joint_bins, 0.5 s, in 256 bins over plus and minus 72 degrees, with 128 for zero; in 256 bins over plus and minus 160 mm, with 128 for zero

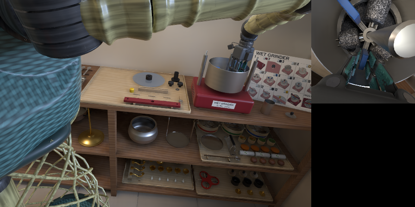R joints 105 39 54 76 109 68 -34, 892 -338 203, -1 0 -100, 89 -45 0, 24. Torso joints 789. Base. Camera -118 -574 581, 69 49 -54, 63 -77 10

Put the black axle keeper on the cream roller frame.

136 129 130 129 131 136 128 55 128 128 128 128
